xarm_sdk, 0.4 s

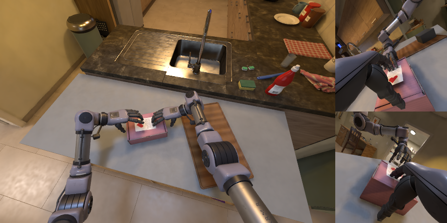R 582 30 894, -12 44 -89, -9 89 45, 96, tips 15 -12 123, 25 101 125, 5 107 125, -16 106 122, -39 101 104. L 542 187 954, 6 -40 -91, -33 86 -39, 96, tips 15 12 123, 26 -106 124, 5 -107 125, -16 -106 122, -40 -102 103. Base. Head 0 58. Camera 230 1 1597, 53 0 -85, 0 -100 0
right.set_servo_cartesian([581.7, 30.1, 894.1, 153.1, -3.9, -172.2])
right.set_gripper_position(850)
right.move_thumb(14.6, -11.9, 123.1)
right.move_index(25.5, 101.0, 125.5)
right.move_middle(5.0, 107.1, 124.8)
right.move_ring(-16.1, 106.4, 121.8)
right.move_little(-39.4, 100.6, 104.0)
left.set_servo_cartesian([541.8, 186.7, 953.6, -156.7, -4.8, -161.2])
left.set_gripper_position(850)
left.move_thumb(15.2, 11.9, 123.1)
left.move_index(25.9, -105.5, 124.2)
left.move_middle(5.0, -106.6, 124.9)
left.move_ring(-16.1, -106.2, 122.1)
left.move_little(-39.7, -102.0, 103.1)
base.move(0.0, 0.0, 0.0)
head.move(0.0, 58.0)

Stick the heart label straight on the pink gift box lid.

right.set_servo_cartesian([578.5, 24.9, 881.6, 156.5, -5.1, -173.3])
right.set_gripper_position(751)
right.move_thumb(14.7, -11.3, 123.2)
right.move_index(24.6, 91.0, 127.2)
right.move_middle(5.0, 74.3, 125.0)
right.move_ring(-16.2, 105.8, 121.7)
right.move_little(-40.1, 101.8, 102.9)
left.set_servo_cartesian([543.4, 175.1, 908.3, -156.6, -5.0, -161.2])
left.set_gripper_position(821)
left.move_thumb(15.3, 11.7, 123.2)
left.move_index(26.1, -106.0, 124.9)
left.move_ring(-16.4, -105.4, 122.1)
left.move_little(-39.3, -102.4, 103.6)
base.move(0.0, 0.1, 0.0)
